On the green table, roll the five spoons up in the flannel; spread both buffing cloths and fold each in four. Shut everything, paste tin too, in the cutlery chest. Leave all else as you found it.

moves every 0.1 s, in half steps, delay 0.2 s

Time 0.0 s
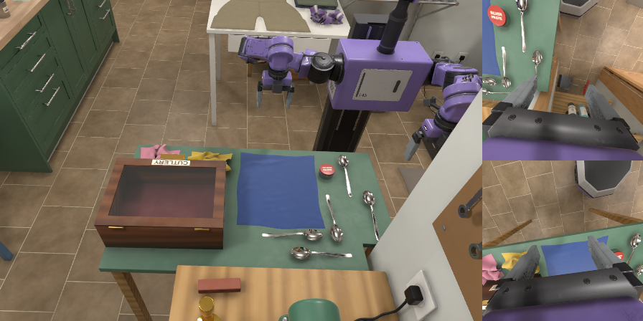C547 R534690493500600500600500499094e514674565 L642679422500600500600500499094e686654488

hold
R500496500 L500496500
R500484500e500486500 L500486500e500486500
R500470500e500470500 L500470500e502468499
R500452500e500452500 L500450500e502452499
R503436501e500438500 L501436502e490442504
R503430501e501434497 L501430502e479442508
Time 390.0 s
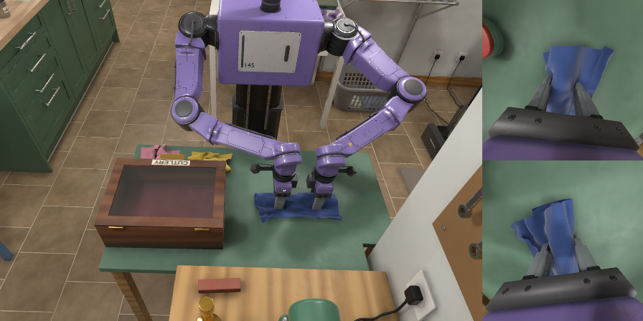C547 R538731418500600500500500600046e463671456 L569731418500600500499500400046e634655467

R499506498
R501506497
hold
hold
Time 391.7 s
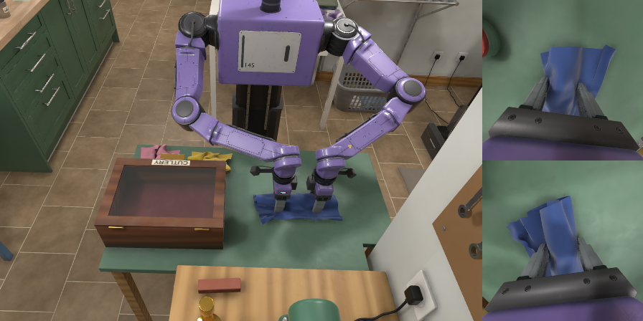C547 R538732417500600501500499600062e464671456 L570732417500600501499501400061e633655467

R500502493 L500504493
R500502493500500500504 L500504493500500500504
L500506493
R498502494 L500506493
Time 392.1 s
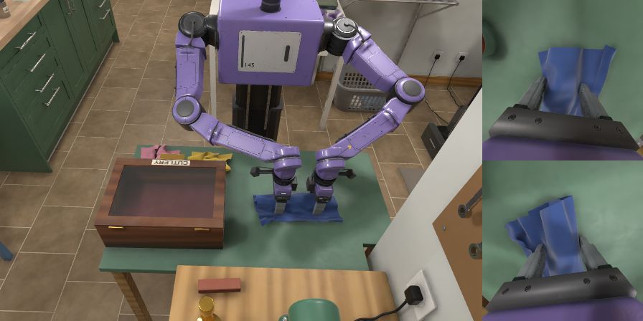C547 R538732416500600500500500600070e464671456 L570732416500600500499500400070e633655466

R500502496 L500506493
R500502496
hold
L501506497498500501503
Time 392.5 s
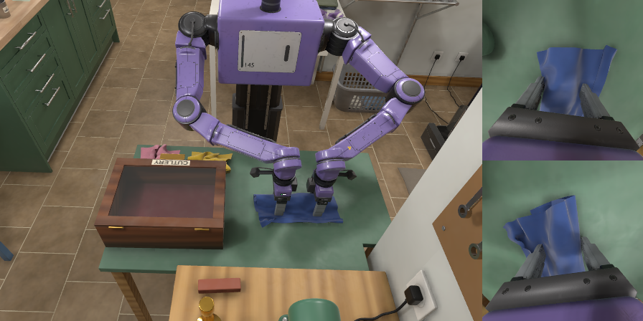C547 R538732415500600500500500600070e465671456 L569732415501600500499500400070e632655466

L501506497498500501503
L502506499500500500497
hold
hold
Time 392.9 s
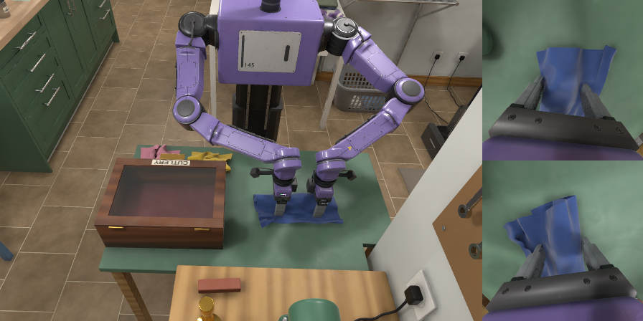C547 R538732415500600500500500600070e465670456 L569732415500600500499500400070e632655466

hold
hold
hold
R501494497500500500503 L502498499500498500503
R501484497500500500505 L502488499498498501506
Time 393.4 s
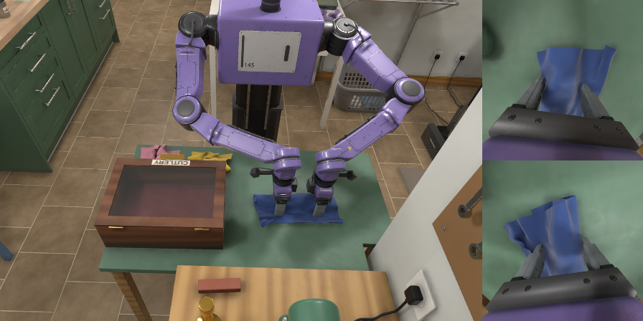C547 R538732415500600500500500600070e465670456 L569732415500600500499500400069e632655466

R501470497 L502472499
R497458499e495486492 L500458500
R494452502e491488494 L506450501
R488450503500500500505 L513450501501500502505
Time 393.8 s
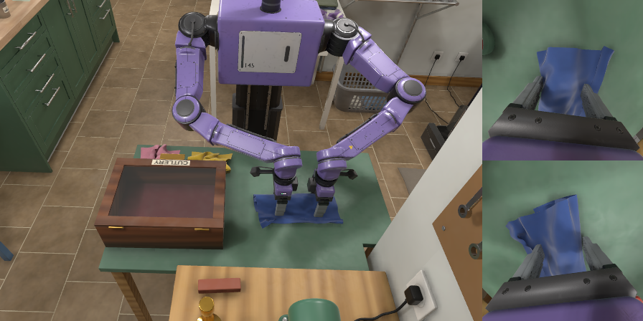C547 R538728414500600500500500600075e464669455 L570729414500600500500500400075e633653466

R475452502 L525452503e525482517
R465454501 L538456504e527484521
R456464502 L548466505
R451476505 L551476506
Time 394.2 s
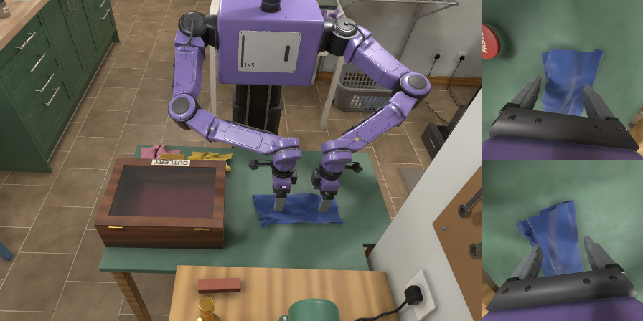C547 R535721415500600500500500600080e460667454 L573721415499600500500500400080e636650468

R447488506 L553488504
R446496504501500502503e453502508 L553496504500500500503
R447502503e457504511 L553502504
R452504502e461506513 L550504504
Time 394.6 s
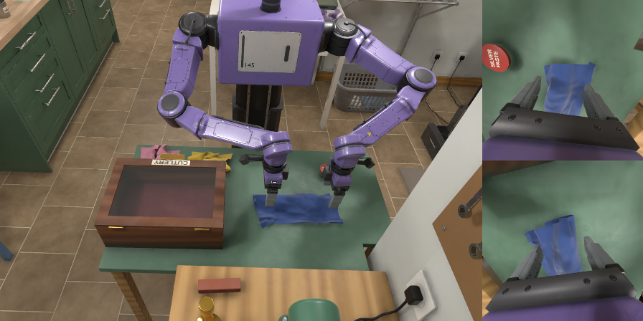C547 R527717415500600500500500600083e452665454 L581718415499600500500500400083e641648473

R460506504 L542504502
R467504504 L533504503
R478504502 L520504502
hold
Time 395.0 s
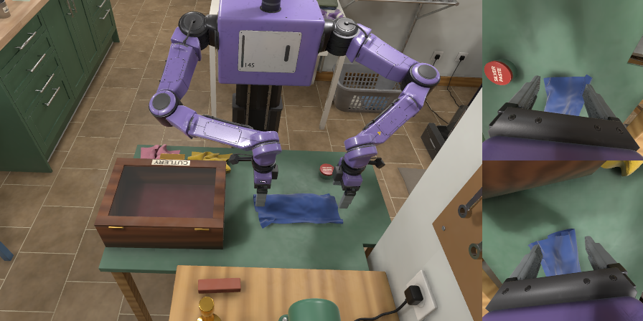C547 R520718416500600500500500600083e446666456 L588719416499600500500500400083e645647476

hold
hold
hold
R503502501 L495502503
R508506502500500500503 L489506505499500498504
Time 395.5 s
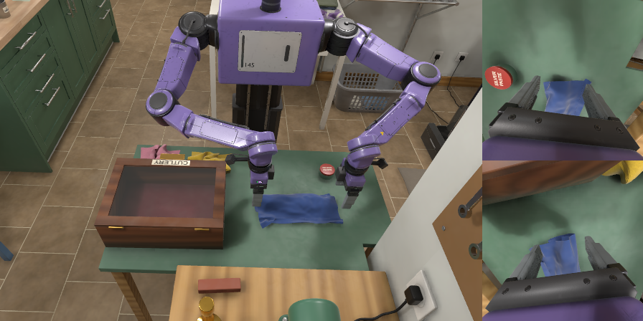C547 R518719416500600500500500600083e445666457 L590719416499600500500500400083e645647477

R514514503 L480512506
R517520504 L475518509501500497500
R514526503 L477522508e488516489
R513530501 L481526507
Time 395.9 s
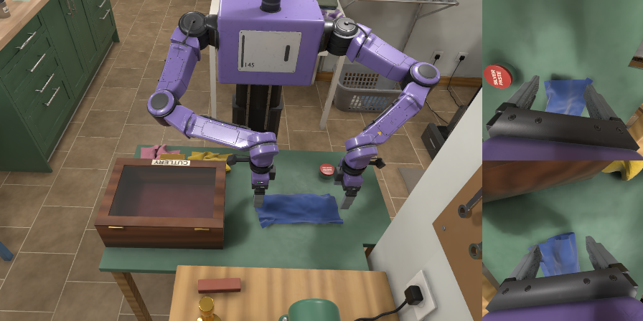C547 R520720416500600500500500600086e446666456 L587721417500600500500500400087e644648476

R508534502 L488530503
R507534500e510520508 L492532503500500500503
R503534501e506520510 L497534502
R503532501e506520510 L498532501
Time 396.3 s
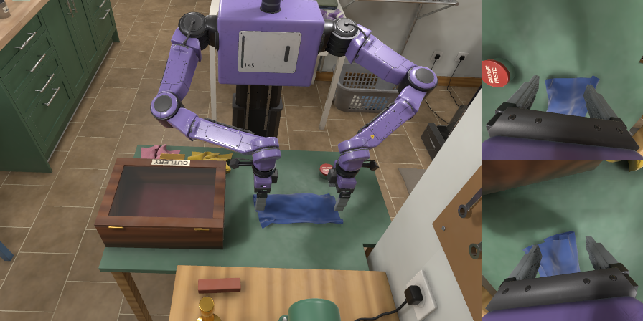C547 R522725417500600500500500600086e448669457 L585725418501600500500500400090e643650475

R503528501 L498528501
R503522501 L498524501
R500514500
L500508500
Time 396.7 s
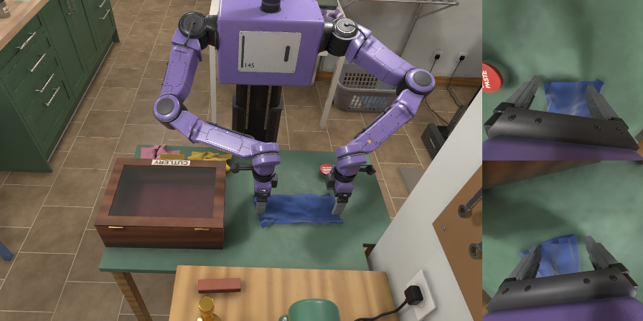C547 R522730416500600500500500600086e450671458 L584730418501600500500500400090e642652474

hold
hold
R500500500
hold
hold
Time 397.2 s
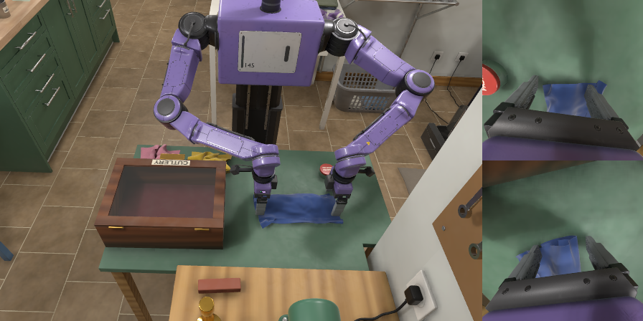C547 R522731416500600500500500600086e450672458 L584731418501600500500500400090e642652474

R500500500500500500496 L500500500500500500496
hold
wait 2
R501500502500500500496 L500500500500500500496
hold
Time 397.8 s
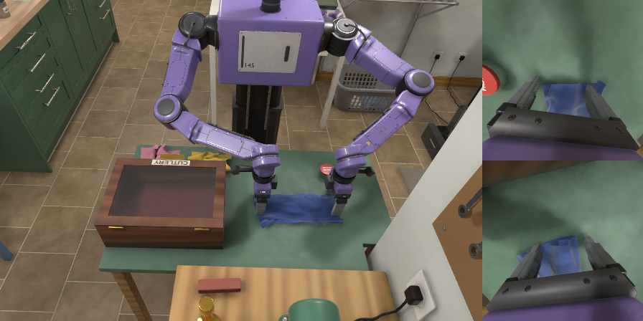C547 R522731416500600500500500600082e450672458 L584731418501600500500500400086e642652474

R501500502500500500496 L499498498500502500496
hold
R500500500500500500496 L499498498500500500496
hold
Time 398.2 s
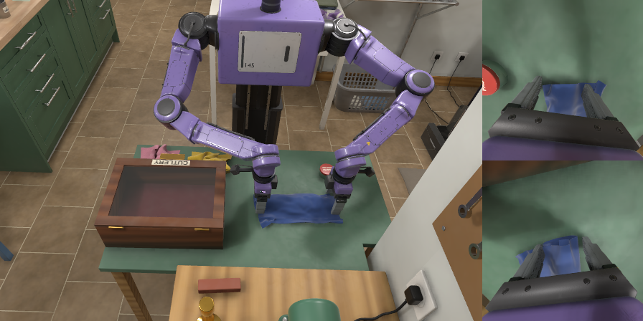C547 R522731417500600500500500600074e450672458 L584731418501600500500500400078e641652474

L500500500500500500497
hold
hold
hold
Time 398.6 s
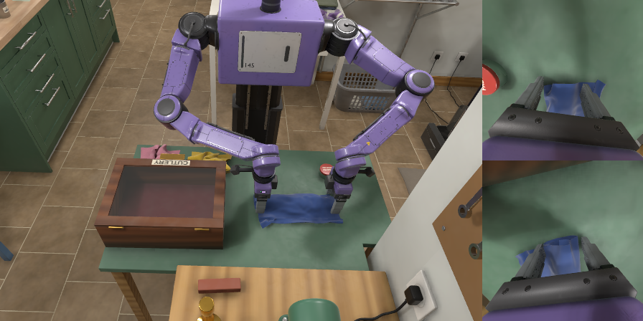C547 R522731417500600500500500600070e450672458 L584731417501600500500500400071e641652474

R501500502499500498496 L498500501500500500496
hold
R499500503500500500496 L500500500500500500496
hold
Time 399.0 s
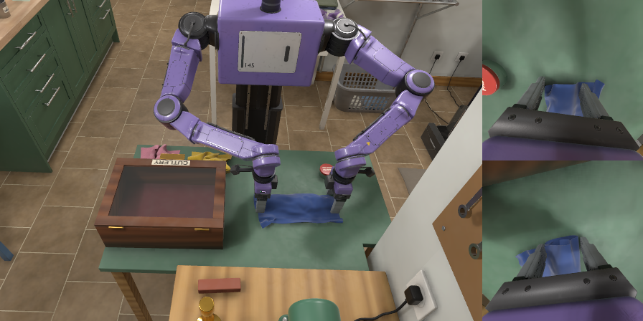C547 R522731417500600500500500600066e449672458 L584731418501600500500500400067e641652474

R500500500500500500497
L500500500
hold
hold
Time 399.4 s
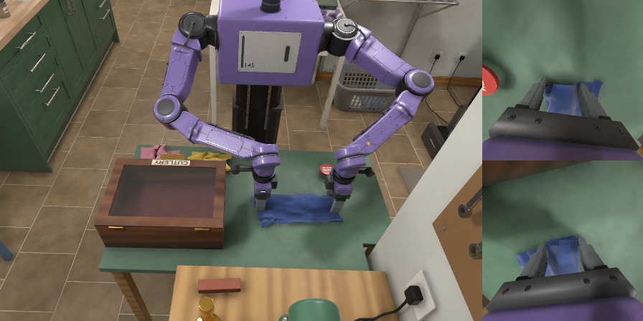C547 R522731417500600500500500600059e449672458 L584731417501600500500500400063e641652474

R498500501500500500496 L498500501500500500496
hold
R501500502500500500497 L499500498500500500496
hold
R500500500500500500496 L499498498500500500496
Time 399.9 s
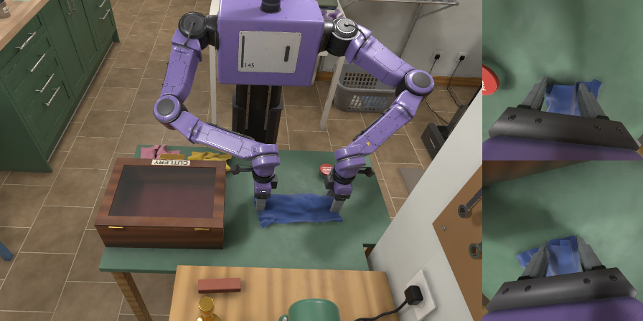C547 R522731417500600500500500600052e449672458 L584731418501600500500500400055e641652474

R500500500
R500500500500500500497 L500498500500500500497
L500500500
R501498502500500500496 L500500500500500500496
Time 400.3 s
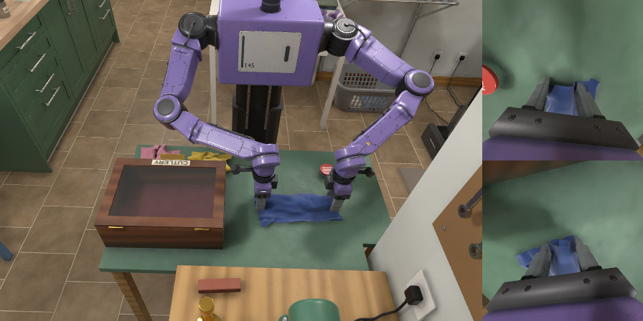C547 R522731417500600500500500600045e449672458 L584731417501600500500500400048e641652474

hold
R501500502500500500497 L500500500500500500496
hold
R498500501500500500496 L500500500500500500496
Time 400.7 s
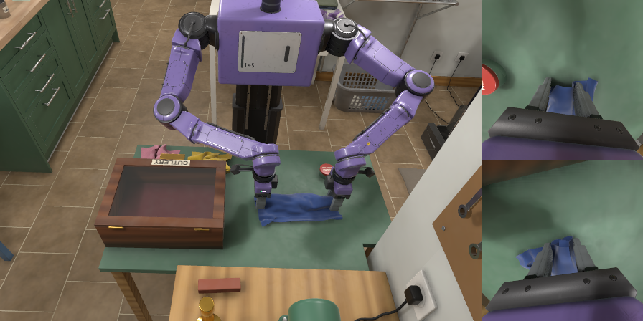C547 R523731417500600500500500600038e449672458 L584731417501600500500500400040e641652474

hold
R500500500500500500496 L498500501500500500496
R500500500 L497500499
R501500502500500500496 L497500499500500500496
